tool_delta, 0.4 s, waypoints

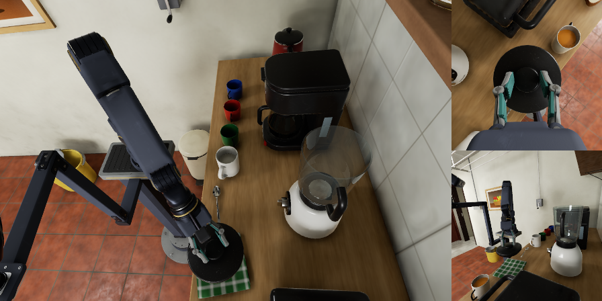R -111 625 160, 32 85 -43, -80 0 -60, 50. Camera 796, -10 80 59, 99 13 0

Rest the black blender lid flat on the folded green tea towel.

R457503567500500500491
